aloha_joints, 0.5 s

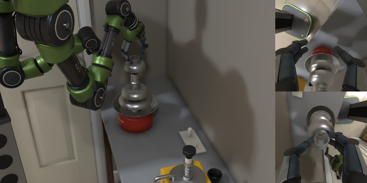R joints -35 19 116 -21 -101 -156, 496 29 348, -2 0 -100, -100 -2 2, 34, tips 0 -26 145, 12 25 147, -12 25 146. L joints -11 -14 126 -18 -78 -151, 415 190 192, -3 -2 -100, 94 34 -3, 71, tips 0 45 145, 12 -43 147, -12 -43 147. Torso joints 754. Camera -176 -1160 1101, 41 72 -56, 86 -51 -2
[-0.185, -0.244, 2.202, -0.321, -1.370, -2.634, 0.56, 0.000, 0.045, 0.145, 0.012, -0.043, 0.147, -0.012, -0.043, 0.147, -0.617, 0.339, 2.027, -0.366, -1.765, -2.726, 0.27, 0.000, -0.026, 0.145, 0.012, 0.025, 0.147, -0.012, 0.025, 0.146, 0.754]

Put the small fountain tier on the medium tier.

[-0.186, -0.244, 2.203, -0.322, -1.370, -2.634, 0.56, 0.000, 0.045, 0.145, 0.012, -0.043, 0.147, -0.012, -0.044, 0.147, -0.618, 0.307, 1.994, -0.362, -1.716, -2.694, 0.15, 0.000, -0.006, 0.138, 0.012, 0.010, 0.142, -0.012, 0.010, 0.142, 0.754]
